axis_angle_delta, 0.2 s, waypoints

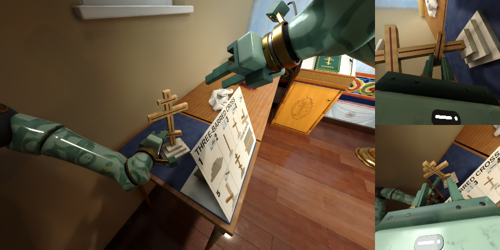R 495 -61 390, 51 58 -63, 44 -81 -39, 46. L 549 112 136, 94 -21 -28, -21 31 -93, 19. Base. Camera 171 3 529, 75 3 -66, 4 -100 0

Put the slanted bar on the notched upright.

right position: 0.0 0.0 0.0
left position: 0.0 0.0 0.0; rotation: 0.61 0.71 0.35 0.1; gripper: 3.6
base: 0.0 0.0 0.0
